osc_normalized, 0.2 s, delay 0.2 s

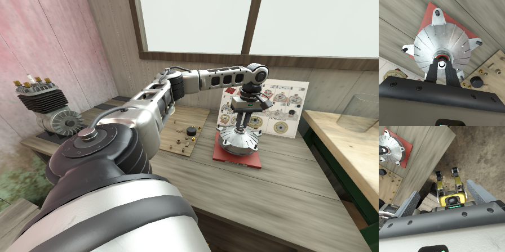R 341 25 488, 0 0 -100, 0 -100 0, 110. L 507 353 143, 0 0 -100, -89 46 0, 18. Base. Head 60 35. Camera 85 76 449, 42 71 -57, 86 -51 0

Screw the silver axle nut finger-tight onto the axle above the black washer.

[0.000, 0.000, 0.000, 0.000, 0.000, 0.000, -1.00, 0.000, 0.000, 0.000, 0.001, 0.000, -0.606, 1.00, 0.000, 0.000, 0.000, 0.000, 0.000]
